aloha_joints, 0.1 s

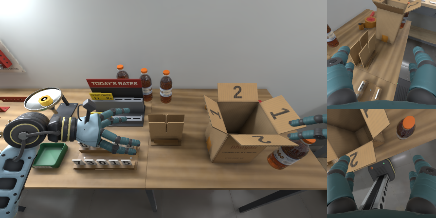R joints 85 120 -59 139 -69 87 -41, 300 -376 303, 29 10 -95, -40 -89 -22, 112, tips 19 -66 131, 19 66 131, -19 66 131, -19 -66 131. L joints -5 34 6 140 -95 76 -118, 374 103 247, 29 -85 -44, -93 -36 9, 112, tips 19 66 131, 19 -66 131, -19 -66 131, -19 66 131. Torso joints 760. Base. Head 0 48. Camera 129 -1 609, 67 0 -74, 0 -100 0
[-0.090, 0.585, 0.112, 2.446, -1.661, 1.328, -2.066, 1.00, 0.019, 0.066, 0.131, 0.019, -0.066, 0.131, -0.019, -0.066, 0.131, -0.019, 0.066, 0.131, 1.477, 2.090, -1.027, 2.427, -1.205, 1.517, -0.722, 1.00, 0.019, -0.066, 0.131, 0.019, 0.066, 0.131, -0.019, 0.066, 0.131, -0.019, -0.066, 0.131, 0.760, 0.000, 0.000, 0.000, -0.001, 0.837]

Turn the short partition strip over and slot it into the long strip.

[-0.078, 0.587, 0.106, 2.435, -1.657, 1.330, -2.070, 1.00, 0.019, 0.063, 0.131, 0.019, -0.063, 0.131, -0.019, -0.063, 0.131, -0.019, 0.063, 0.131, 1.476, 2.078, -1.020, 2.430, -1.204, 1.515, -0.702, 1.00, 0.019, -0.066, 0.131, 0.019, 0.066, 0.131, -0.019, 0.066, 0.131, -0.019, -0.066, 0.131, 0.760, 0.000, 0.000, 0.000, -0.001, 0.837]
